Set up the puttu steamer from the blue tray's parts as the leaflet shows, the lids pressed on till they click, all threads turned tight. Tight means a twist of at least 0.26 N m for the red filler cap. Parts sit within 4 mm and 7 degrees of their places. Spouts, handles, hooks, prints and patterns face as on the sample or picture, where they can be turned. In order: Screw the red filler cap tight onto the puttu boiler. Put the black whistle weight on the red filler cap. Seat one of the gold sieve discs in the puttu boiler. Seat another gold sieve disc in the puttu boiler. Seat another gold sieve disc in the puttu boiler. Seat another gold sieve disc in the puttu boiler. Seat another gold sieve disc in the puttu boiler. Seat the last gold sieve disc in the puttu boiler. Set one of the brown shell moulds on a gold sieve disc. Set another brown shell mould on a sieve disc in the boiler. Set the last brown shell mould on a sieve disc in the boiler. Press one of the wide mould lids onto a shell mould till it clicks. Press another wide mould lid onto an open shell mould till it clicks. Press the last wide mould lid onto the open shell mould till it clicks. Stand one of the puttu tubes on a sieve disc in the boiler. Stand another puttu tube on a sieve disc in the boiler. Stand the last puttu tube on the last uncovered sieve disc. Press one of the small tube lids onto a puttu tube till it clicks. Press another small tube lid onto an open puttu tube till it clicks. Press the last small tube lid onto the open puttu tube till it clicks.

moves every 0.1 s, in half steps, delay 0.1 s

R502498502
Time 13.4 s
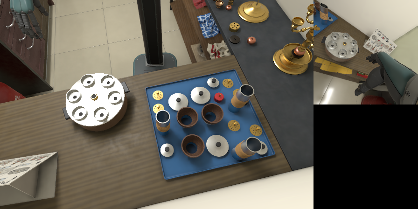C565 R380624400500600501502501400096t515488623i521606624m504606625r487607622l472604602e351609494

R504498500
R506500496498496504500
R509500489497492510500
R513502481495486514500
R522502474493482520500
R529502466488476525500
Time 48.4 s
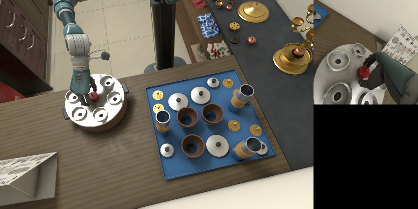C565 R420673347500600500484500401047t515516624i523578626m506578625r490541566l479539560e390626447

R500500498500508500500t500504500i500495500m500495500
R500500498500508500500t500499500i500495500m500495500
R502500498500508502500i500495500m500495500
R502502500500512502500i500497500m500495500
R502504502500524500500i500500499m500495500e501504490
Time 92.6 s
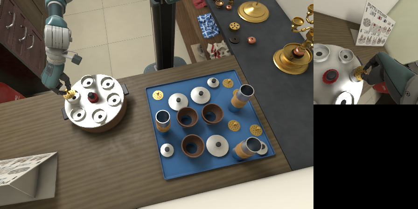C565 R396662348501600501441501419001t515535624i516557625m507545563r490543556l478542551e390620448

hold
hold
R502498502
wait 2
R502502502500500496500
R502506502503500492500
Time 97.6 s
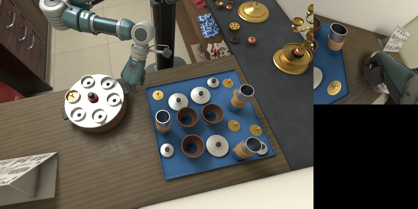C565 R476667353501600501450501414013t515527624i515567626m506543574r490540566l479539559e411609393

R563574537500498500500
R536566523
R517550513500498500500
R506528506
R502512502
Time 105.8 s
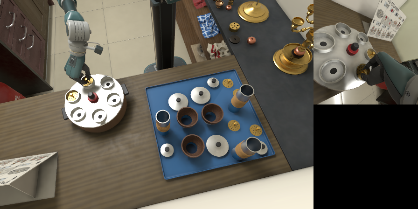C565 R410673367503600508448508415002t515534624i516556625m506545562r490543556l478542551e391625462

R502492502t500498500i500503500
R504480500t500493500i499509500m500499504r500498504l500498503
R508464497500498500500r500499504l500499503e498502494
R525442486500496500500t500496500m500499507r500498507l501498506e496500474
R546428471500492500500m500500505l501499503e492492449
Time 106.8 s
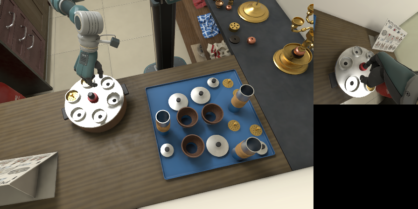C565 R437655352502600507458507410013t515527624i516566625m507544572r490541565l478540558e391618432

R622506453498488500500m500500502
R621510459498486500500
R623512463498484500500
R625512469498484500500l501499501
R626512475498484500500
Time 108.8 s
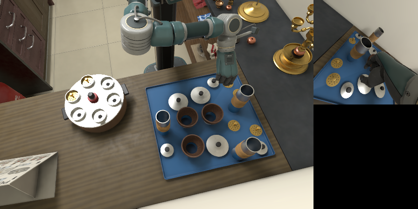C565 R564671364499600502517502401013t515527624i516566625m507544574r490541567l479539560e482607365

R562558561498490498500
R537556539500492498500
R519546519500494500500
R505528508
R502512504
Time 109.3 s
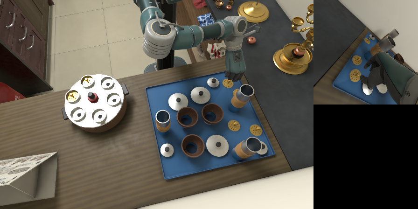C565 R573683373499600501523501403013t515527624i516566625m507544574r490541567l479539560e493613366

R500502502
hold
R500500502
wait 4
R500500504
hold
hold
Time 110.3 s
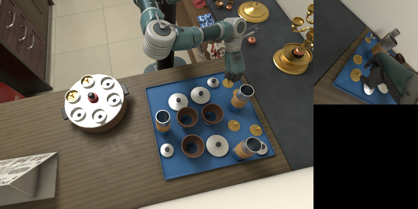C565 R573684373499600501523501403013t515527624i516566625m507544574r490541567l479539560e493614366

hold
R502512504
R502524504
R502530504
R502526502
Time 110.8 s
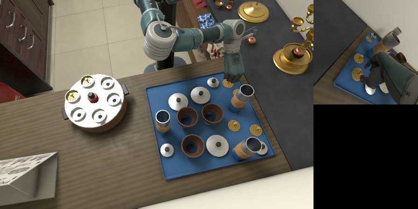C565 R573687373499600501523501403013t515527624i516566625m507544574r490541567l479539560e493616366

R502522502
R500516502
R500510502
hold
hold
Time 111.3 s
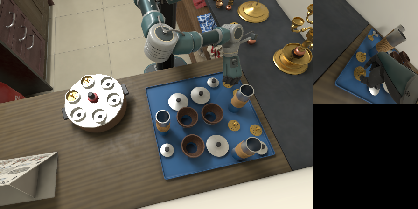C565 R573692373499600501523501403013t515527624i516566625m507544574r490541567l479539560e494619367

hold
Rt500503500i500496500
R502500502
R502502502i500496500
Rt500503500i500496500
Ri500496500
R500498504t499503500i500496500
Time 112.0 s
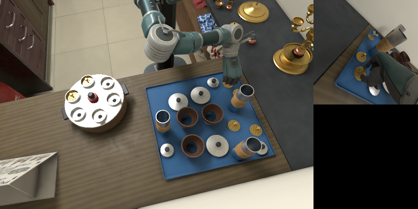C565 R573692373499600501523501403006t515531624i516561625m507544574r490541567l479539560e494619367

R500494504t500503500i501496500
R500490502i501496500
R500476500t500499500i500499500
R498458498498502500500t501506498i501493497m500499499r500500498l500500499
R483432489500506500500t501513496i502487495m500500497r500500497l500500497
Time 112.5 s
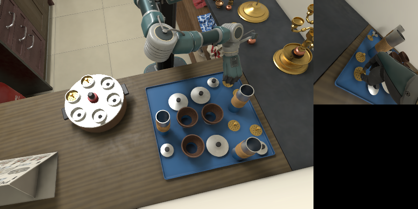C565 R573689373500600501523501403004t515532624i516558626m507544574r490541566l479539560e493616366

R464416477500508500500t502517495i503485494l501500497
R435416461500510500500m500500497r500500497
R414428447500512500500i502485494m500500497r500500497l501501497
R400446440500514500500m500500497r500500497
R394460440500514502500m500500497r500500497l500500498
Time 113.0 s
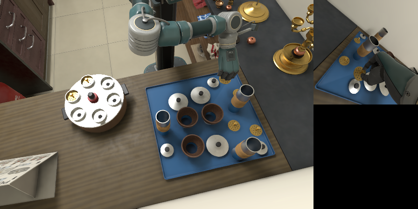C565 R558669363500600501514501401001t515534624i517556625m507544569r490540562l479539555e472605364

R390470440500516502500m500500497r500500497l500500498
R388474442500516500500
R386476445500516500500m500500497r500501497l500501498
R383476449500516502500
R381478451500516502500
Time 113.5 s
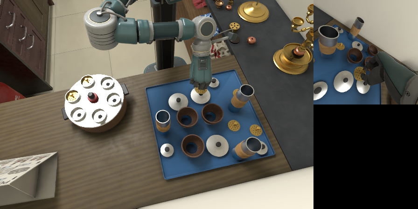C565 R527662347500600501500501400001t515534624i516556625m507544565r490541558l479540552e442602371

R381478455500518502500m500501498r499501499l500501499
R381476457500518500500
R381476461500518500500
R378476465500518502500r500501499l500501500
R376476469498518502500
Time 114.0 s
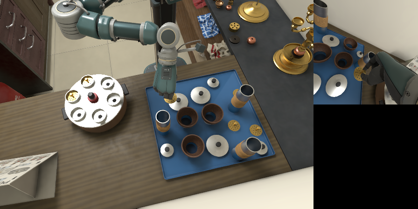C565 R495656336500600502484502401001t515534624i516556625m507545563r490542556l478541551e417604387

R376476471498518500500
R376476475500518500500
R375474479500518502500
R375474483500518502500
R373476487500518500500
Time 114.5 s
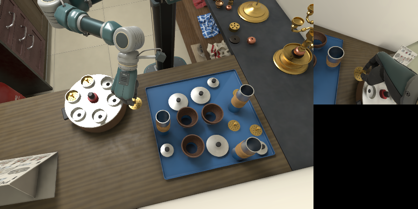C565 R461650328500600501468501405001t515534624i516556625m507545563r490543556l478542551e402609404

R372478491500516500500
R372482495500516502500
R372490497500516502500
R374504501500514502500e478520555
R377520503498514500500
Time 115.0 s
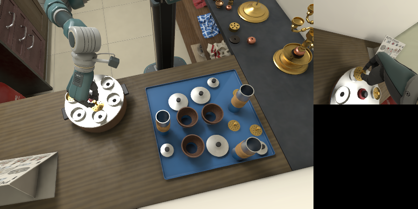C565 R430646326500600502455502411001t515534624i516556625m507545563r490543556l478542551e396612416

R397546506498512500500
R425564507500510502500
R460566505500508502500
R484552503500506500500
R496530504
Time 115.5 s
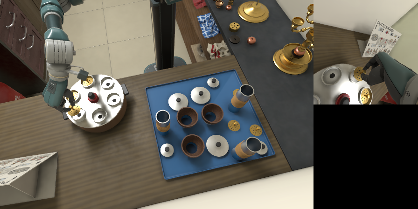C565 R406660327501600501446502416001t515534624i516556625m507545563r490543556l478542551e392615426

R500512502
hold
hold
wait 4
R504496504
hold
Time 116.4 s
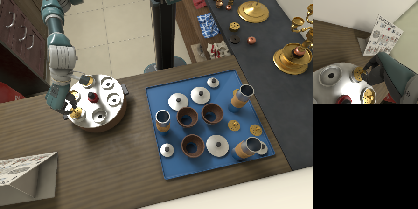C565 R405663327501600502445502416001t515534624i516556625m507545563r490543556l478542551e392615426

hold
R500498502
R500500502498502500500
R500504506496500498500
R499510508496500496500
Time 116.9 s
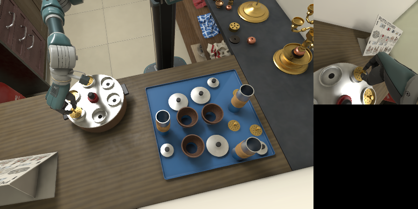C565 R406663327501600500445501416001t515534624i516556625m507545563r490543556l478542551e392615427

R499514508
R500516504498500500500
R502520502
R502524502
R502524502
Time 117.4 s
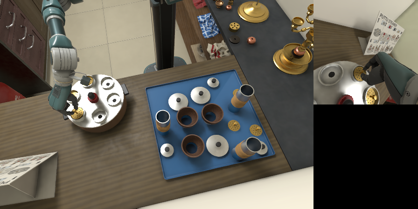C565 R405668327502600499445501416001t515534624i516556625m507545563r490543556l478542551e392615428

R502518502
R502510502
hold
hold
R502488502
R502476502
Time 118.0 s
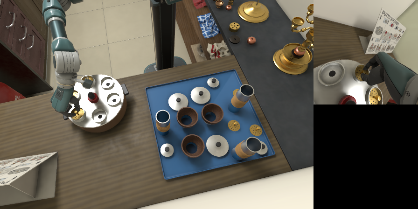C565 R405671327502600499445500416001t515534624i516556625m507545563r490543556l478542551e392614428

R502468502
R502466502
R502470502
R500478502t502516495i502486495
R500488502
